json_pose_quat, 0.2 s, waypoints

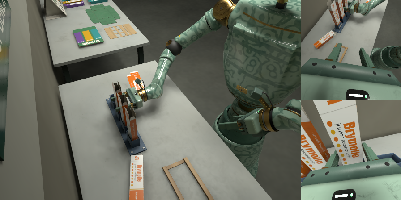R 675 -334 97, 97 -25 -4, -25 -97 1, 67. L 514 160 288, 15 -74 -66, -98 -1 -21, 55. Base. Camera 1003 388 847, -44 -58 -68, -79 61 -2
{"right": {"position": [0.675, -0.334, 0.097], "rotation": [0.089, 0.714, -0.088, 0.689], "gripper": 0.067}, "left": {"position": [0.514, 0.160, 0.288], "rotation": [0.212, 0.617, -0.670, 0.354], "gripper": 0.055}, "base": [0.000, 0.000, 0.000]}

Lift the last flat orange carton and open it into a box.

{"right": {"position": [0.620, -0.322, 0.106], "rotation": [0.090, 0.714, -0.088, 0.688]}, "left": {"rotation": [0.212, 0.614, -0.672, 0.355]}, "base": [0.000, -0.001, -0.001]}
